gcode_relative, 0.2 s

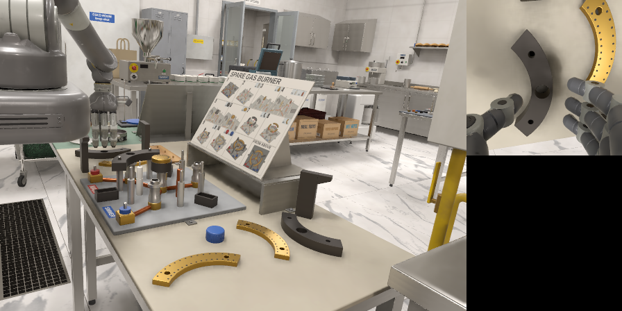R 308 620 71, -1 -6 -100, -13 -99 6, 60, tips 0 -43 176, 30 40 178, 0 40 178, -30 41 178. Base. Camera 66 -740 405, 49 83 -27, 87 -49 8

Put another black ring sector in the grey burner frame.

G91 G1 X-0.3 Y0.8 Z-2.0
